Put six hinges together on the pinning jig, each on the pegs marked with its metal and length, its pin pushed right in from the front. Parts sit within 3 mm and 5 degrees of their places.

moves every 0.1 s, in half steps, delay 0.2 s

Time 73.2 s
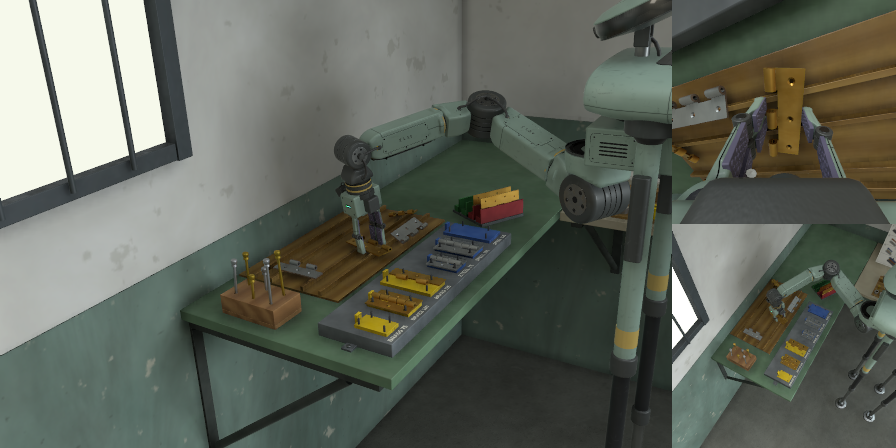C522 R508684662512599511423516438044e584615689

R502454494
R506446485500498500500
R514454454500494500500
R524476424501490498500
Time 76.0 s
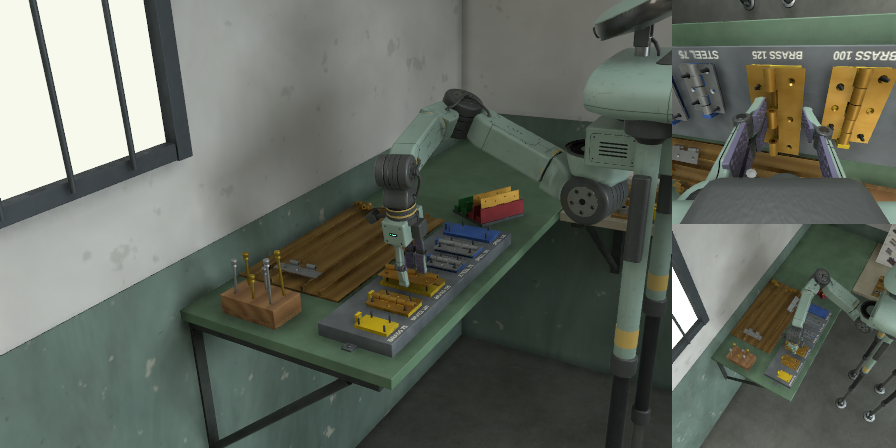C522 R527675598511598518445521419044e563608666

R499516502
R500518500
R500514500
R500508500
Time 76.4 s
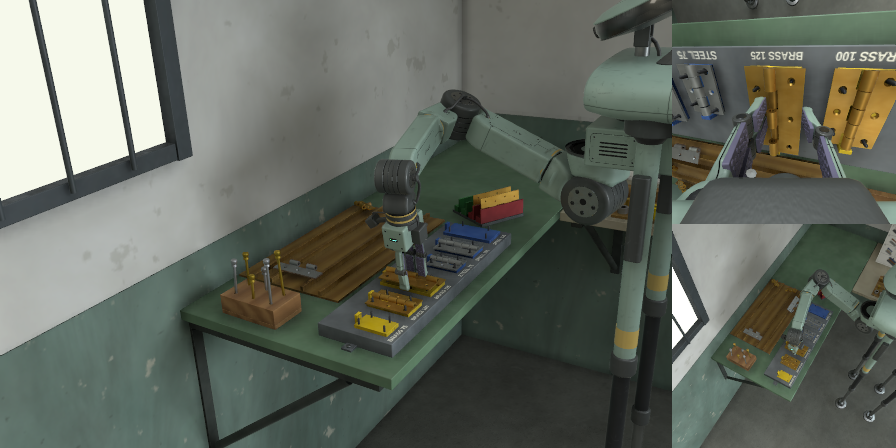C522 R527678598511598519445522420044e563609666

R500504500
hold
hold
R500502500502500501510
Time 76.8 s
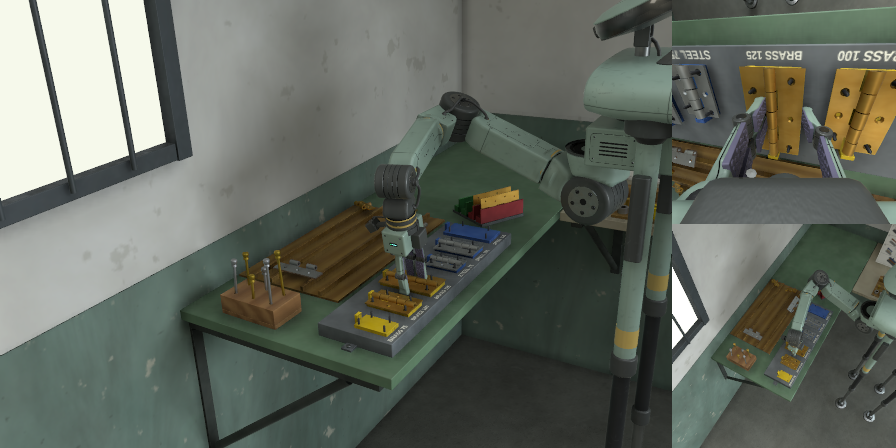C522 R527680598511598519445522420044e562610666

R500502500502500501505
hold
hold
hold
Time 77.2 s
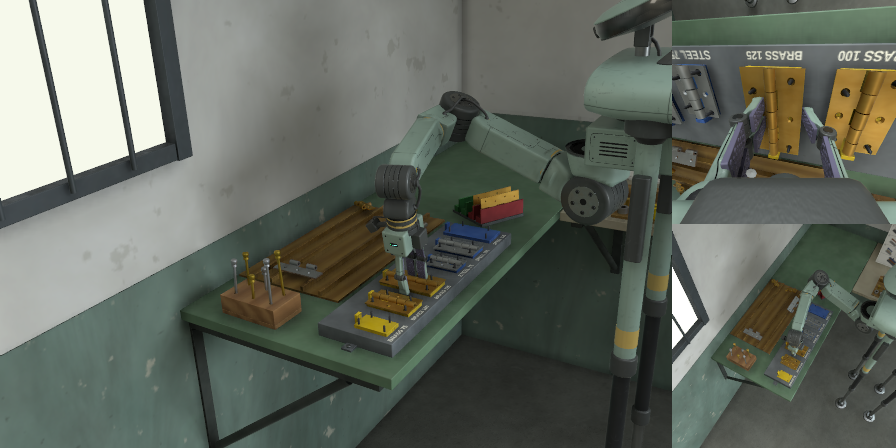C522 R527680598511598519445522420048e562610666

hold
R500492500
R499480502
R501462513499500498500
R502454532497500497496
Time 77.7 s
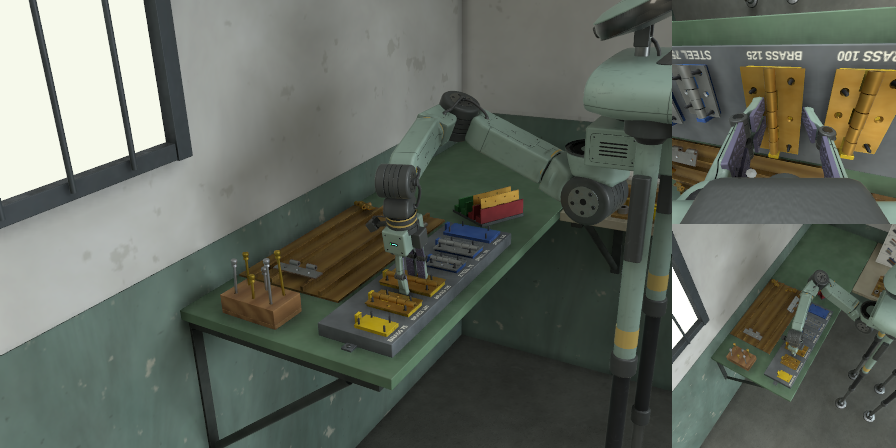C522 R527679598511598519445522420049e562609666

R500464570494500498500
R502484604492500498500e564516579
R502500627491500496500
R502504635489500495500
